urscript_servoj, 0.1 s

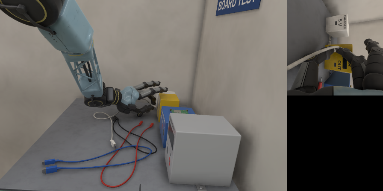R joints 35 94 48 89 -14 -55 -39, 976 4 55, 96 0 -28, 28 -20 94, 0, tips 0 -14 176, 30 94 177, 0 10 177, -30 93 177. Torso joints 682. Camera 413 -744 378, 55 79 -29, 83 -55 7
servoj([0.6088, 1.6364, 0.8457, 1.5462, -0.2359, -0.9515, -0.6721])
rq_move(255)
set_thumb([0.000, -0.014, 0.176])
set_index([0.030, 0.094, 0.177])
set_middle([0.000, 0.010, 0.177])
set_ring([-0.030, 0.093, 0.177])
set_torso([0.682])

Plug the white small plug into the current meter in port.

servoj([0.6287, 1.6540, 0.8522, 1.5412, -0.3099, -0.9393, -0.6267])
set_thumb([0.000, 0.004, 0.168])
set_middle([0.000, -0.019, 0.160])
